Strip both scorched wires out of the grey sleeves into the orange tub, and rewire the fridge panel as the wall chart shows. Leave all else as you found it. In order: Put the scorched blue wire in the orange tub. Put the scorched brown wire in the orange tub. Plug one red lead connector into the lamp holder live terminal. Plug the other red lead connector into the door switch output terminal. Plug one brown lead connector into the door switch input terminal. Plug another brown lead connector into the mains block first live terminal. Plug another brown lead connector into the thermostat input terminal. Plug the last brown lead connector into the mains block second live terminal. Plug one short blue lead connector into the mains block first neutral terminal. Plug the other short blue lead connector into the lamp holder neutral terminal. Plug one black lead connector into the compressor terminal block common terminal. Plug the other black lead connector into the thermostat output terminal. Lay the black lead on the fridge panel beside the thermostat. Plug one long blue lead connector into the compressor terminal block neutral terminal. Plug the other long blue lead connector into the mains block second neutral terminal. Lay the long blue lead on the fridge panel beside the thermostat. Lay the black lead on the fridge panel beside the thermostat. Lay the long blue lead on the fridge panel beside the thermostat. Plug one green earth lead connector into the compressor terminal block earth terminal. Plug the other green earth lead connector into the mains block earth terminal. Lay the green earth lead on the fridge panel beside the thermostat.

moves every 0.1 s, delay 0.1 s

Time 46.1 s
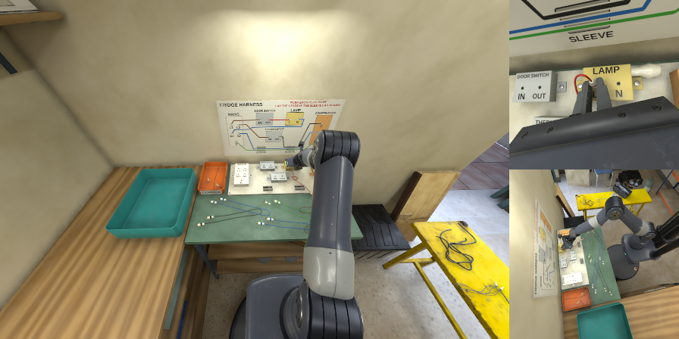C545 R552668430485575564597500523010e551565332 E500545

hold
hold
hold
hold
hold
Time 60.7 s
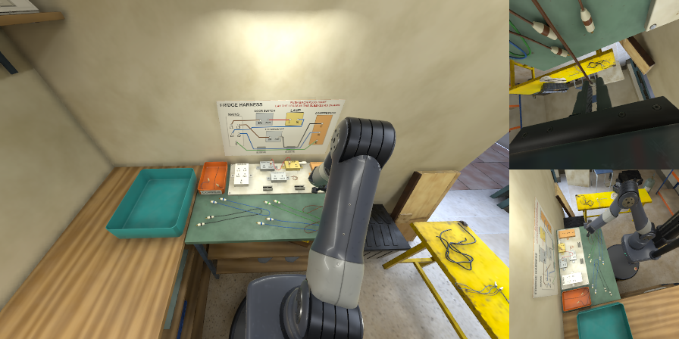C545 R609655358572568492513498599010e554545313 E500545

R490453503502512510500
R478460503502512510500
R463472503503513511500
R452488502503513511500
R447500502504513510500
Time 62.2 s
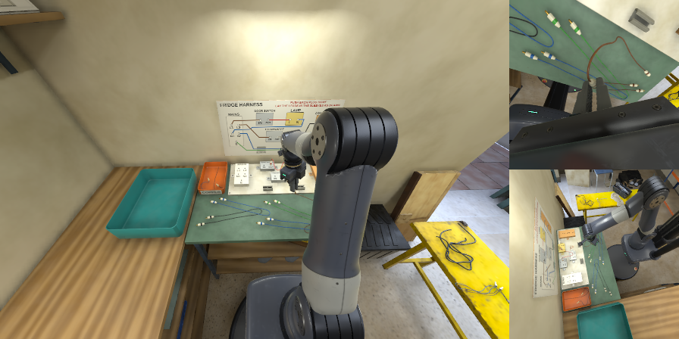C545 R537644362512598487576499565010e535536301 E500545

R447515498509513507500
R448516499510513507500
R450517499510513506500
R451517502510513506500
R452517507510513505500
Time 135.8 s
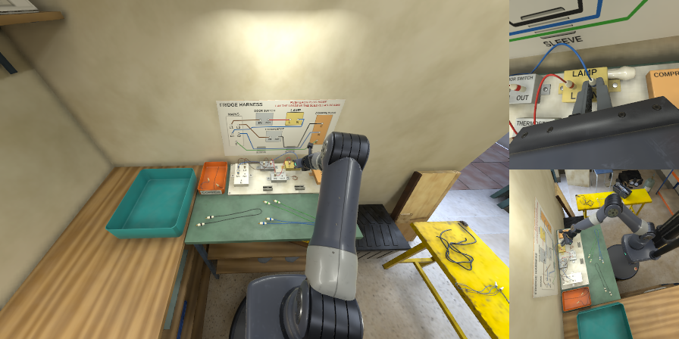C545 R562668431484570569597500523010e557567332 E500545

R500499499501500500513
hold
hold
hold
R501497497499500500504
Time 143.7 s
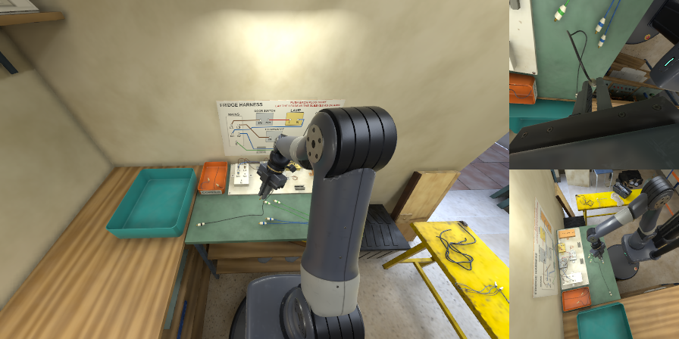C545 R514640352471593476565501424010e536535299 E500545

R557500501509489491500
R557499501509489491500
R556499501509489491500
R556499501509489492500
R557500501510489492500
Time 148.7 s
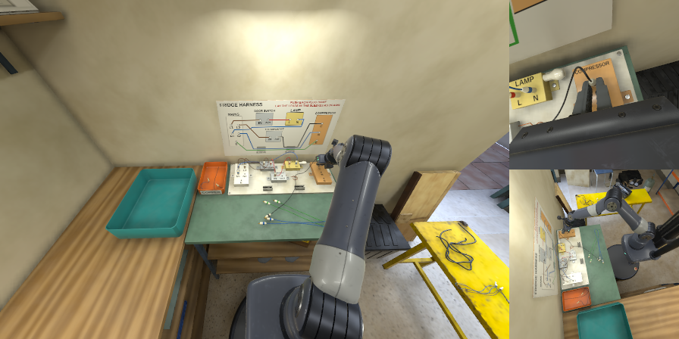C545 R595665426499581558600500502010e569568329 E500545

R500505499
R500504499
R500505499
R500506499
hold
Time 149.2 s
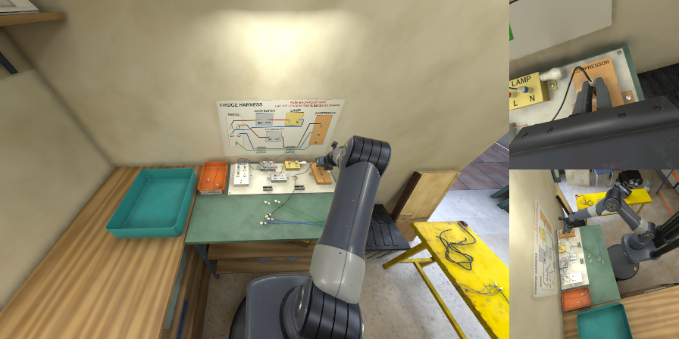C545 R595667426499580560600500502010e569569329 E500545

hold
hold
R500507499
R500510499
R500512499
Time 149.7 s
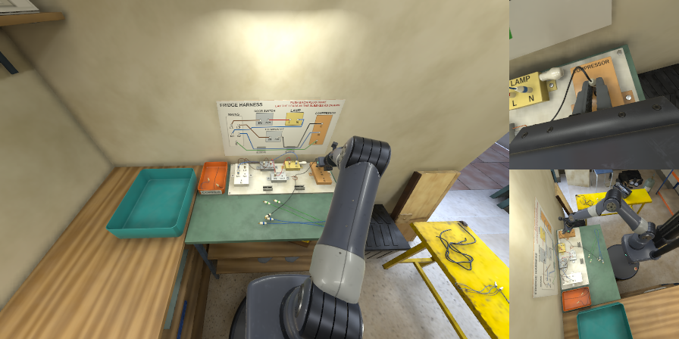C545 R595667426499580560600500502010e570569330 E500545

R499514499
hold
R499509499
R500504499
R500499499
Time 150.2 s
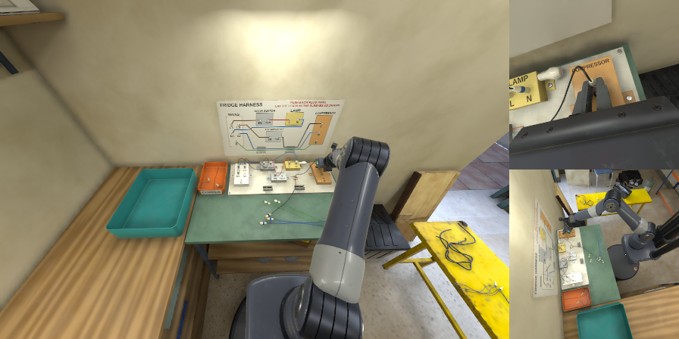C545 R595669426499580560600500502010e570570330 E500545

R500498499
hold
hold
hold
R500499499500500500514
hold
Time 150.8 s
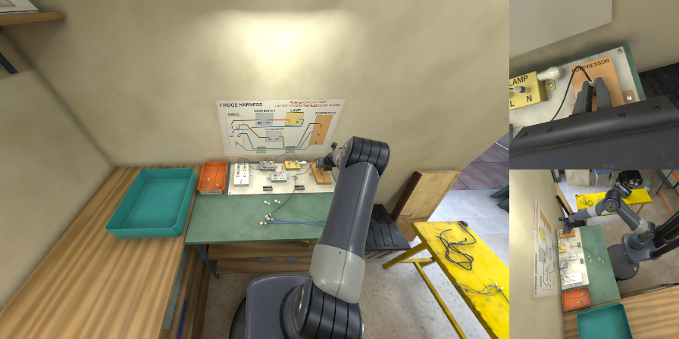C545 R595668426499581559600500502013e569570329 E500545

hold
hold
R499496497500500500504
R500479489498501500500
R499462481495503500500
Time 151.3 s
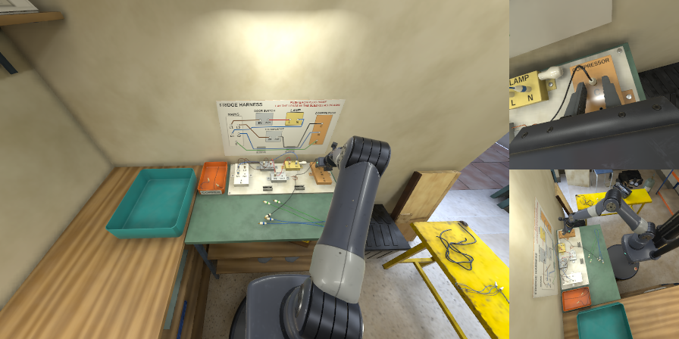C545 R595665424499581558600500502028e569566327 E500545

R490463473488508499500
R478474467481512499500
R468488464478514499500
R462499464478515500500
R459504464477516502500
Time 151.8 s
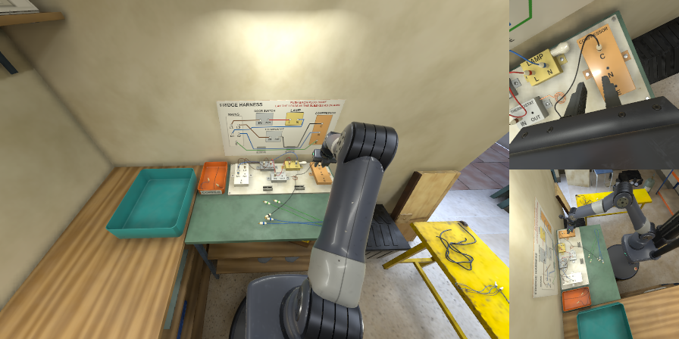C545 R582654407509595529598497481028e557554321 E500545

R457505462476516503500
R456505462477516504500
R457505463478516506500
R457505463478516507500
R457505463478516508500
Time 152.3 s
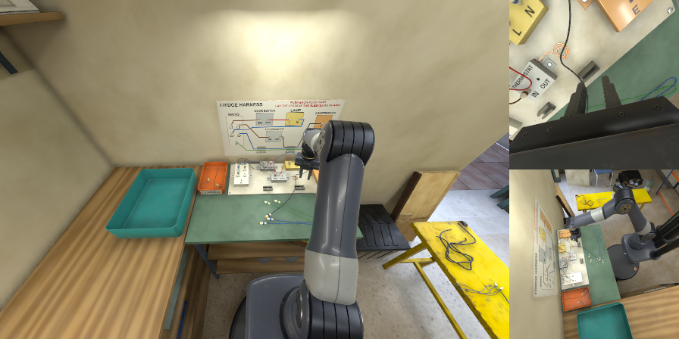C545 R558656388502599486589492454028e548555324 E500545

R457504464479516510500
R457504464480516511500
R457504463480517512500
R458504464481517513500
R458505464482517514500
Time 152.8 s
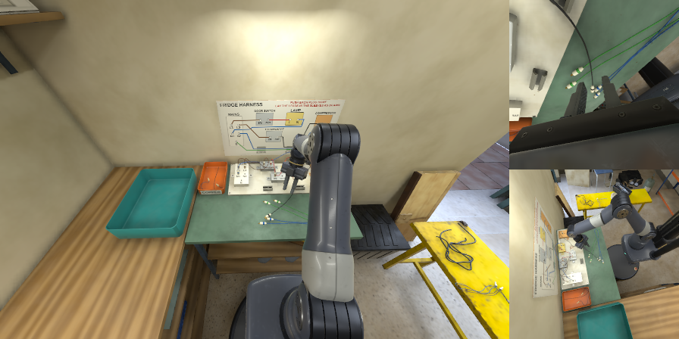C545 R535659368473585455573487433028e545558328 E500545

R459505464483517514500
R462506467484516514500
R467510472486514513500
R479515482491510509500
R490518491496505505500
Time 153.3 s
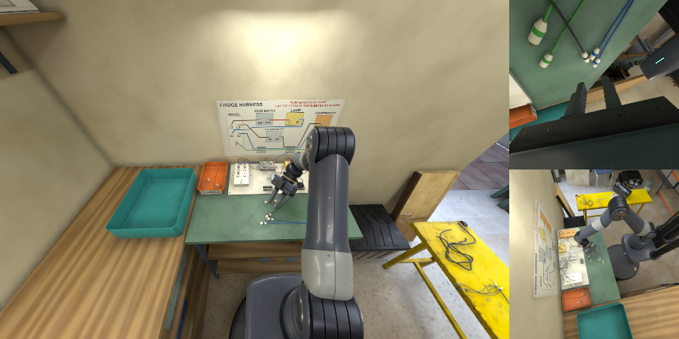C545 R517664353443563446557482420028e546563331 E500545

R497512496
R500503499500501501500
hold
R500500499
hold
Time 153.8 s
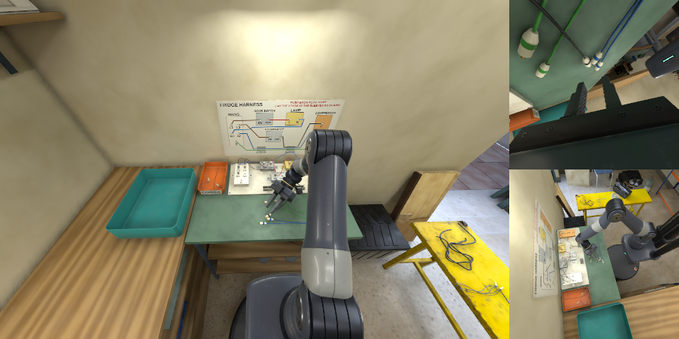C545 R517667353441561447555483419028e546565332 E500545

hold
R501505499502501501489
R502510498503502502500
R502512497502503502500
R501512498502503501500
R500511499502501501500
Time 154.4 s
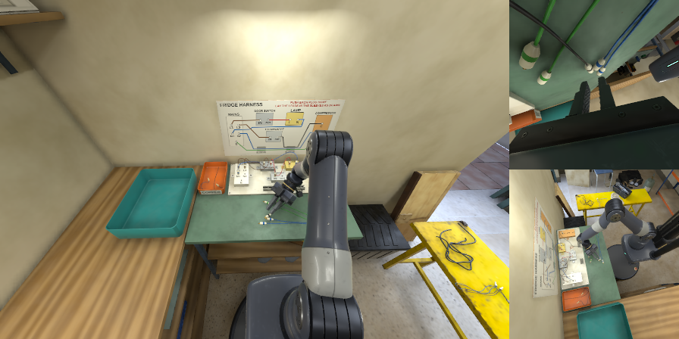C545 R517672352438561451553487416017e548567334 E500545

R499510498
R499509498
R498507498
R497505497
R496502496
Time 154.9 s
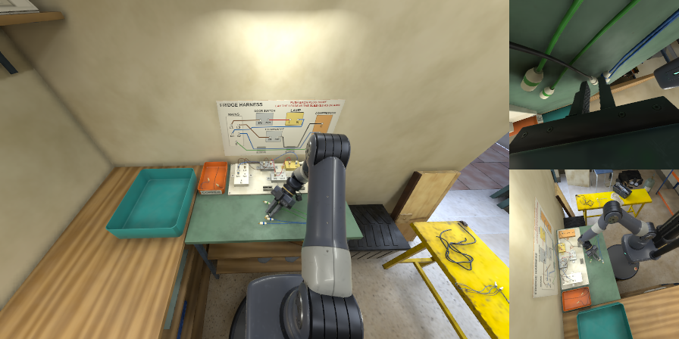C545 R516677352437561452553488416017e548570335 E500545

hold
R499500498
hold
R500500499500500500483
hold
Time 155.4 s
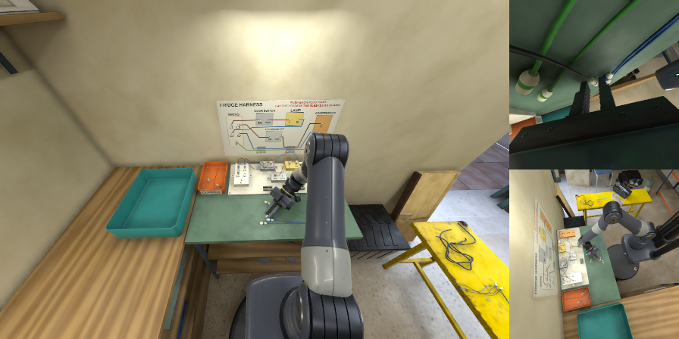C545 R515677351437561452553488416016e548570335 E500545

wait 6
R500500498
hold
hold
hold
R507480497503498496500
R515461495506495493500
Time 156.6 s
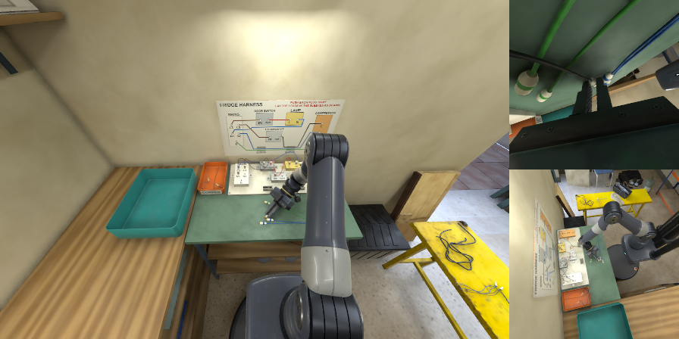C545 R516677351438562452553488416010e547566333 E500545

R525456492509493490500
R534462490509491489500
R538465490510491488500
R539465489510491488500
R539465489511491488500
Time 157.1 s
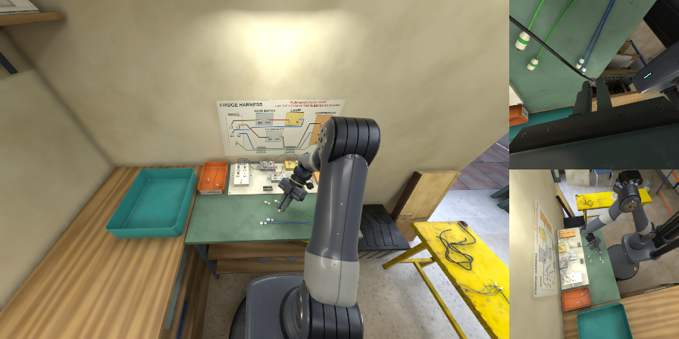C545 R532655346459580457562491422010e548544313 E500545

R539465489512491489500
R538466488511491489500
R539465489511491489500
R538468491511491490500
R534473493511492491500
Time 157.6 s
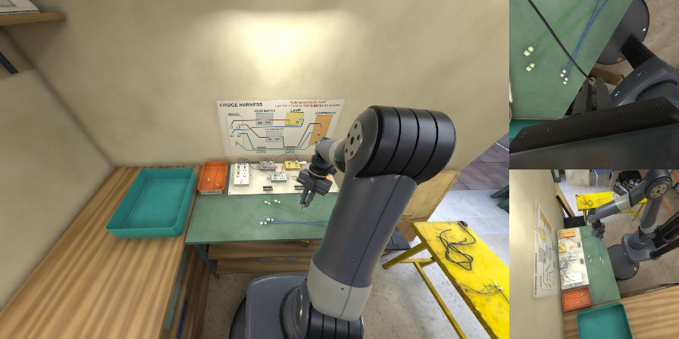C545 R553636340483594472573493432010e547531288 E500545

R526488499510494493500
R517504506509494494500
R502524515510493493500
R488538520512492491500
R480543523514492491500
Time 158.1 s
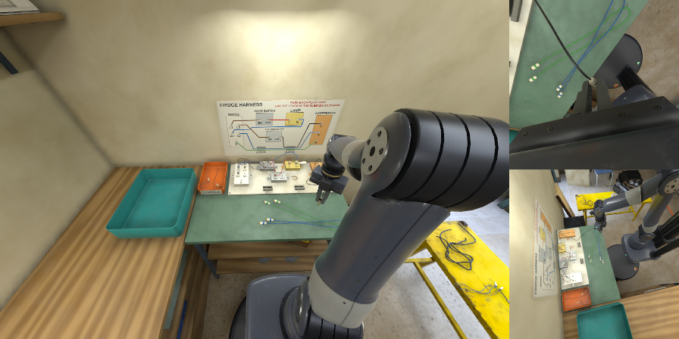C545 R561638344499599490580495441010e545530285 E500545

R479541525515492492500
R478537531516492493500
R478531537516492494500
R479523543516492494500
R481514548516492494500
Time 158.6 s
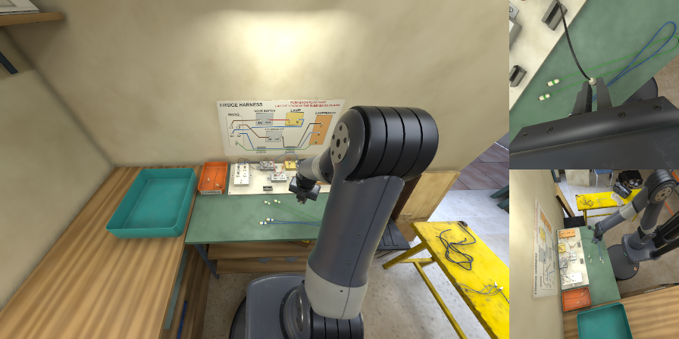C545 R550658361513598518588497452010e540535300 E500545

R483506551516492494500
R484501552517492495500
R485497553517492496500
R486497553516492496500
R488500549514494496500
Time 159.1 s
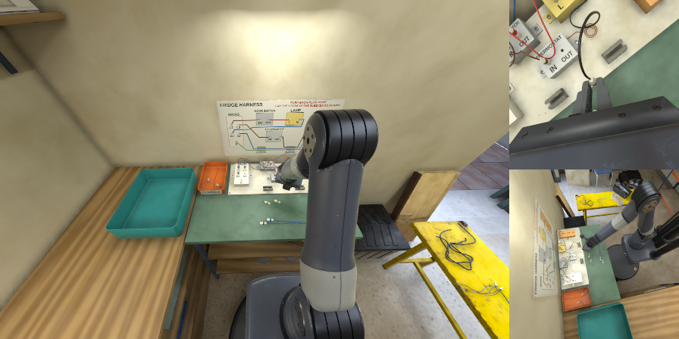C545 R541660389518586548594499465010e534543312 E500545

R490503544512495498500
R495508533508497499500
R501511521
R502507510
R501502503
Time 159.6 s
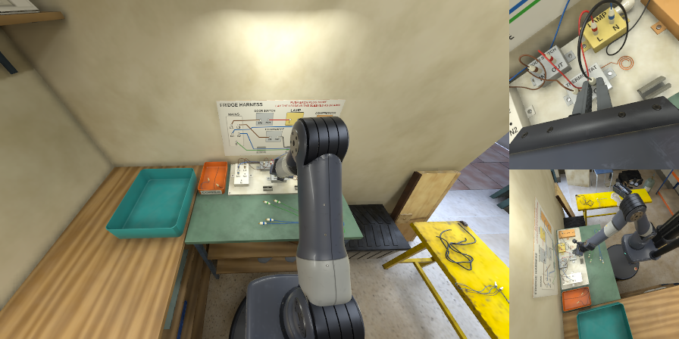C545 R539664407518578560596501471010e533551321 E500545

hold
hold
hold
hold
hold
R501502499
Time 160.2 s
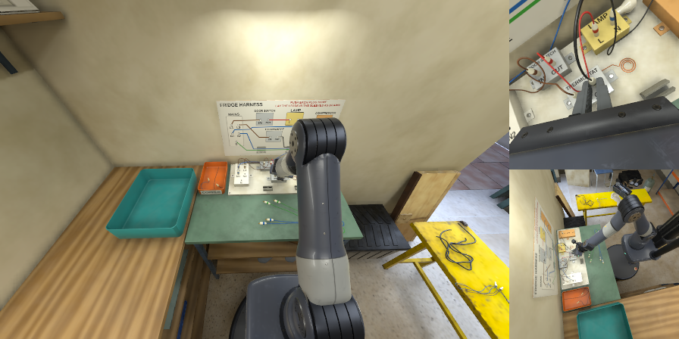C545 R539664407518577561596501471010e533551321 E500545

R502504499
R502504499
R501504499
R501505499
R501505499
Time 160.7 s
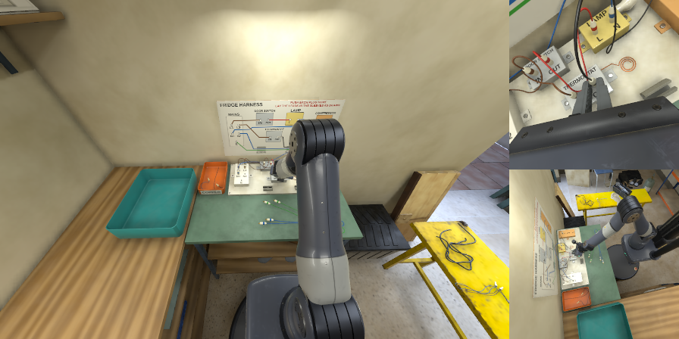C545 R539666407518577561596501471010e533552323 E500545

R501504499499500500500
hold
hold
R500506499
R500509499
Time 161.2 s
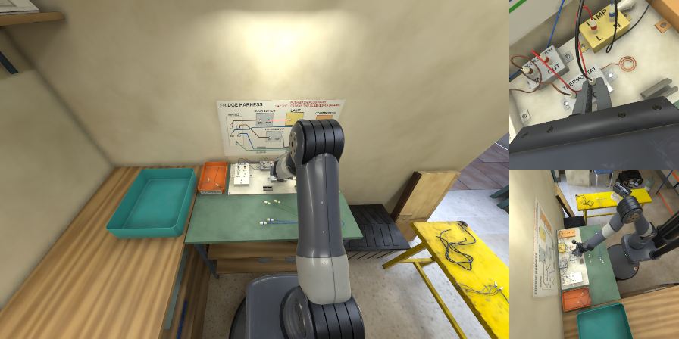C545 R539667408518577561596501471010e533553323 E500545

R501512499
R501513499
R501510499
R501509499
R501503499
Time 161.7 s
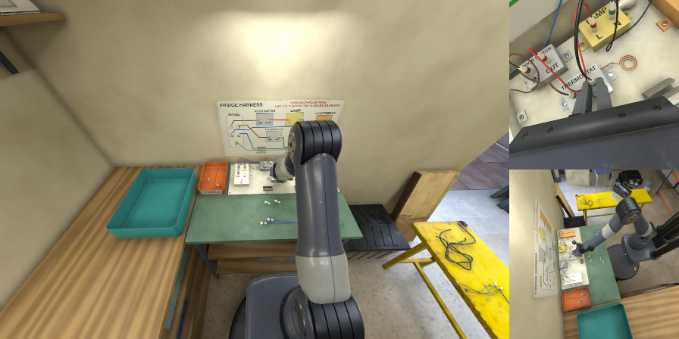C545 R539668408518577562596500471010e533554324 E500545

R501498499
R501497499
hold
hold
R501498499
R501499499501500500513
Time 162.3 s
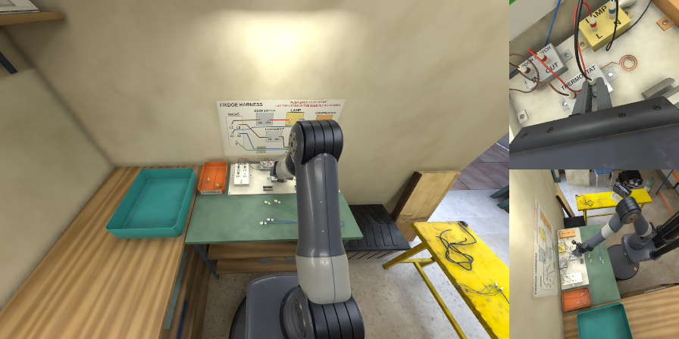C545 R539668407518578560596501471010e533553323 E500545

hold
R500500499
hold
R500497497499499499494
R498481490498497499500
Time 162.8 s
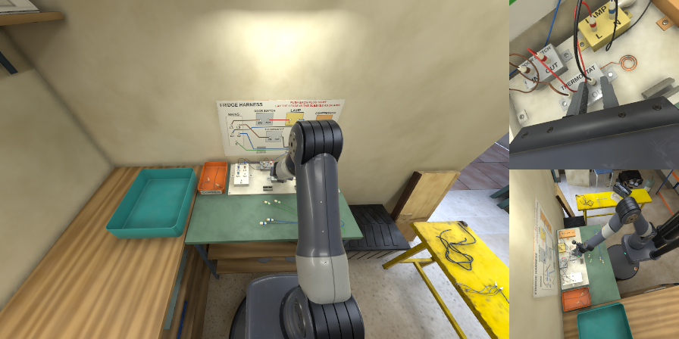C545 R539668407518578560596501471023e533553323 E500545

R496468484497495499500
R497471485494491499500
R498483490492489498500
R501488494491487498500
R503487494491485497500
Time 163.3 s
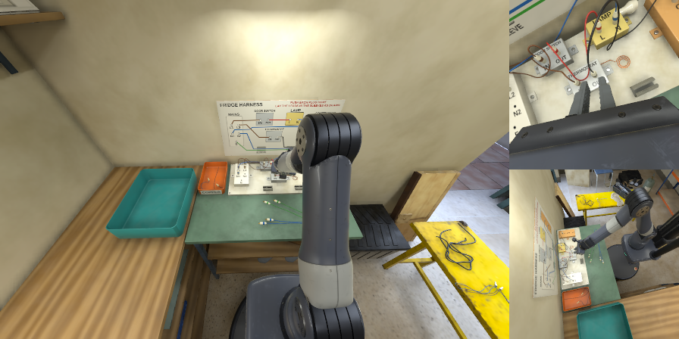C545 R537656401512583554599495486017e535544313 E500545

R506487495490484497500
R508489497490484498500
R511490500490484498500
R514492502490484497500
R515494502490484497500
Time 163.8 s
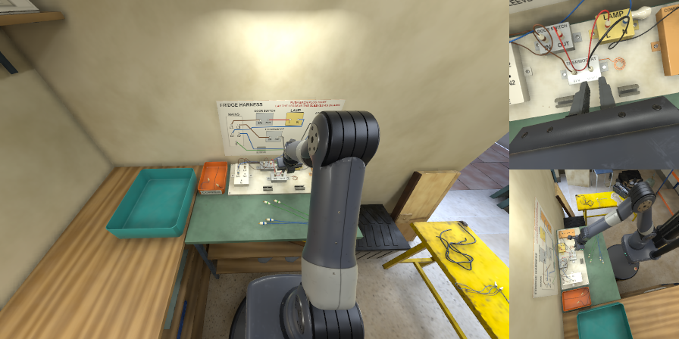C545 R542650400502592540598491517017e540543312 E500545

R515494502490485497500
R515493503490485497500
R515494503490484497500
R515494502490484497500
R515494502490485497500
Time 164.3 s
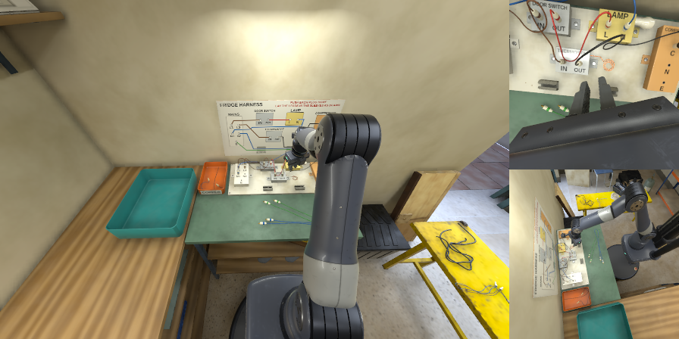C545 R550647402497598521588492547017e545548317 E500545

R515494502490485497500
R515493503490485497500
R515496503491487498500
R515501502493490498500
R512503501496495499500
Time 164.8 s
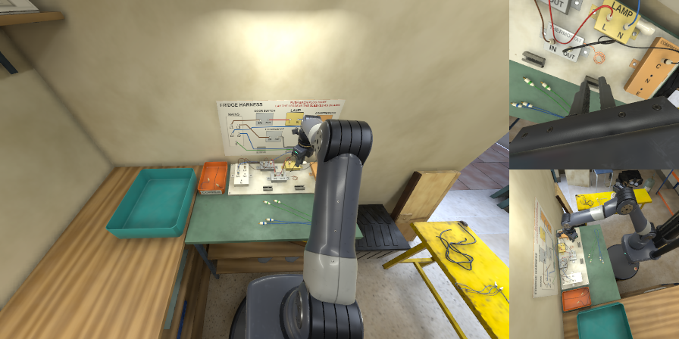C545 R558645404499600503571499570017e548555325 E500545

R506501500499498500500
hold
hold
hold
R499495505504495503506
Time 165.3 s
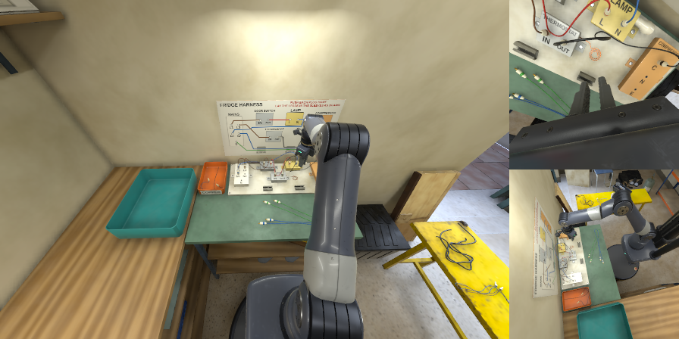C545 R560645404499600501569500572017e549556326 E500545

R498491510507490507500
R498489511508488510500
R497491512507488510500
R498492512507488510500
R497493513507488511500
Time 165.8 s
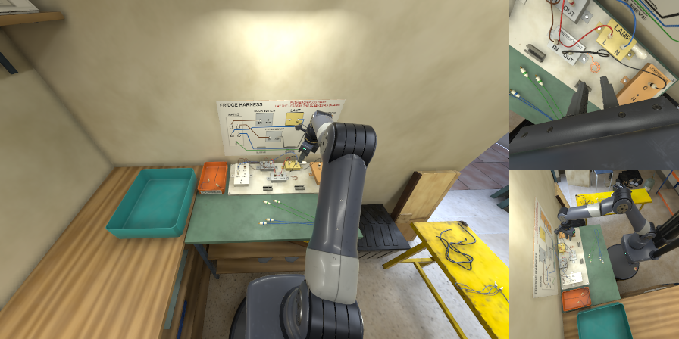C545 R559641411481598512552500586023e553557325 E500545

R497495513506488511500
R497497514505488511500
R497499515504490510500
R497500514503492508500
R498500508502495504500
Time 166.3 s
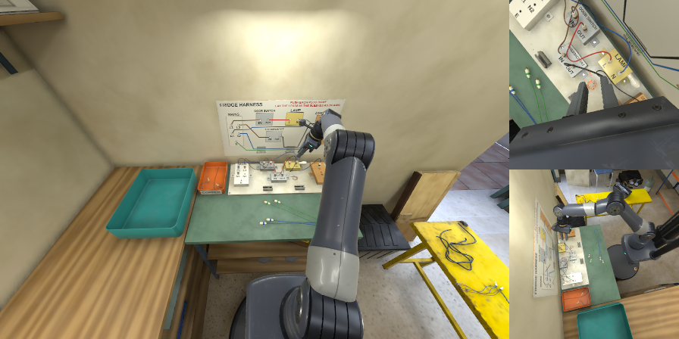C545 R557640419461591514533500594023e559566331 E500545

hold
hold
hold
R500503501501495505496
R500507502502489509500
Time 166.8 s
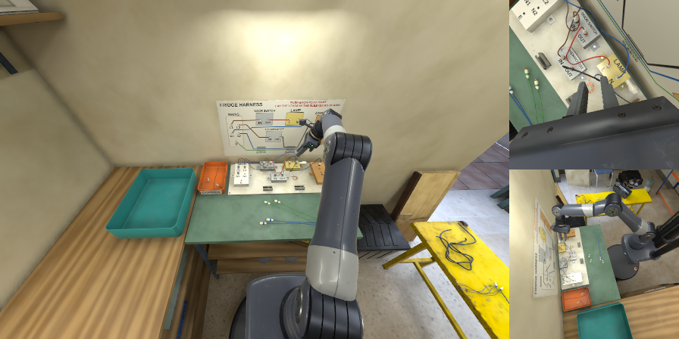C545 R557640420457589513529500596021e560569333 E500545

R502510503502487510497
R500508503502487509500
R498509502502491507500
R495510500501495504500
R494510499
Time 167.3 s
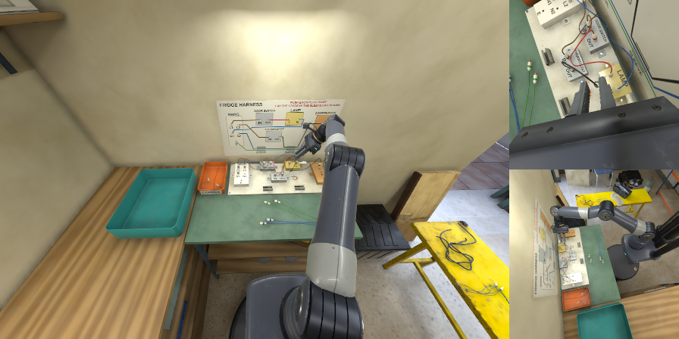C545 R556646421443582506510499600018e564583338 E500545

R494509500
R496504500
hold
R500499499
R500499499500500500496
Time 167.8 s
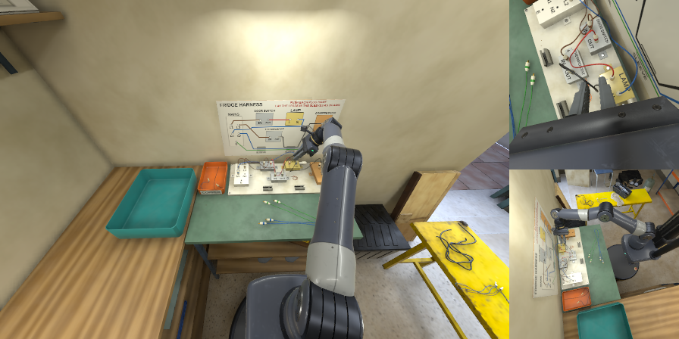C545 R554648421443582506510500600018e564583339 E500545

hold
R500499499500500500496
hold
R500499499500500500497
hold
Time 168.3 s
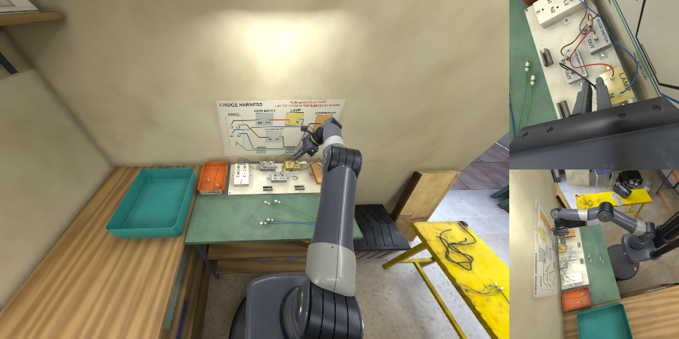C545 R554648421443582506510500600004e564584339 E500545

R500500499500500500497
hold
R500499499
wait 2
R500499499501500500506
hold
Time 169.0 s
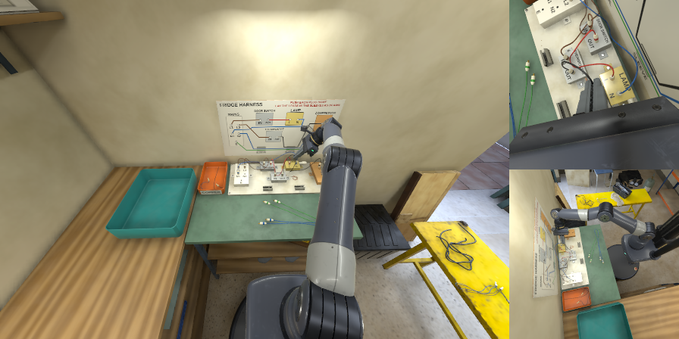C545 R554648421443582506510500600002e564583339 E500545

hold
hold
hold
R502497486499501498500
R504495473499501495500
R504494469499501490500
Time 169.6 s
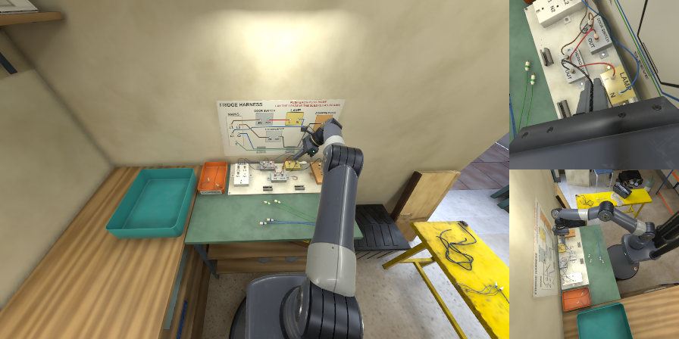C545 R555648418445583506511500599002e563574334 E500545

R503496470498502485500
R501498471498502483500
R500500471498502483500
R500501471498502483500
R499502472497502483500
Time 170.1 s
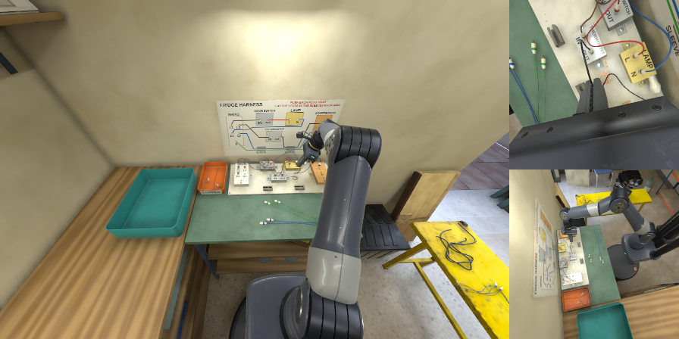C545 R556647402470595505515499599002e554555323 E500545

R498504472497502483500
R498506473497503483500
R498512477497503484500
R498518483497502484500
R498523490496502484500
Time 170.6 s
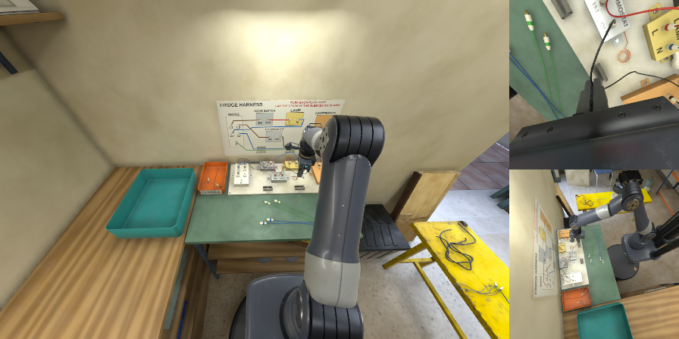C545 R555652388502600500519499598002e545548318 E500545

R499525497497502484500
R499523503498502488500
R499517506499501493500
R500509504
hold
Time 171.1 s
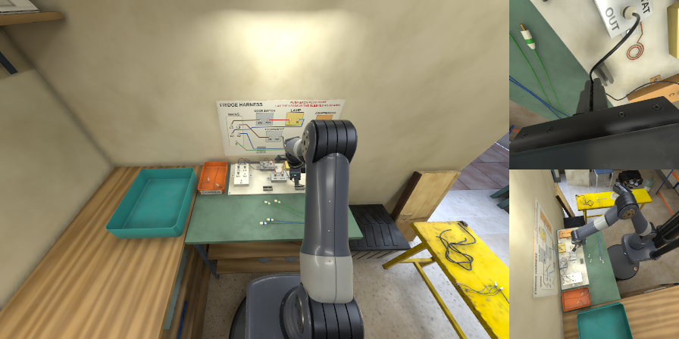C545 R554664388523597495522499598002e540555325 E500545

R501499499500500500500
hold
hold
R495501503500494501500
R491504505500489502500
R489507505501489502500
